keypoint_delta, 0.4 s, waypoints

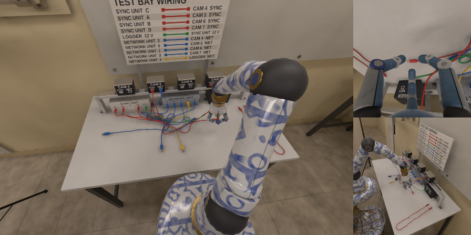R 227 632 523, 16 98 14, -76 4 64, 33, tips 0 -24 147, 21 12 147, -21 12 147. Base. Head -8 50. Camera 1524, 0 77 64, 100 0 0

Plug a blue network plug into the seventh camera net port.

R507533518446504552466483533t500507500i494496500m506496500 B500500500
